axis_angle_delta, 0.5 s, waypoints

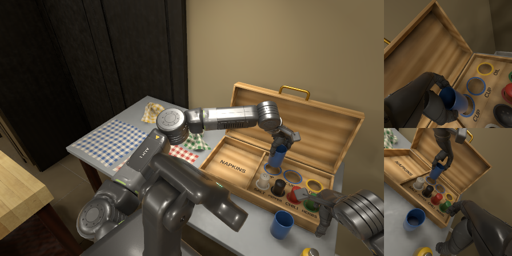R 445 -217 148, 0 0 -100, 98 21 0, 74, tips 15 2 124, 23 91 126, 7 91 126, -10 41 66, -22 40 59. L 659 -25 133, 0 1 -100, -94 35 1, 49, tips 15 -12 124, 24 -76 125, 7 -76 125, -10 -43 56, -22 -42 51. Base. Camera -24 -144 724, 61 49 -62, 62 -78 -1

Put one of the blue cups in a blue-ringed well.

right position: 0.0 0.1 0.0; rotation: -0.91 -0.27 0.30 0.1; gripper: 7.4; thumb: 0.0 0.0 0.0; index: 0.0 0.0 0.0; middle: 0.0 0.0 0.0; ring: 0.0 0.0 -0.1; little: 0.0 0.0 0.0
left position: 0.0 0.0 -2.8; rotation: -0.42 -0.90 -0.09 0.3; gripper: 3.4; thumb: 0.1 -1.9 -0.2; index: -0.1 0.9 -0.2; middle: 0.0 0.8 -0.2; ring: 0.0 0.0 0.0; little: 0.0 0.0 0.0
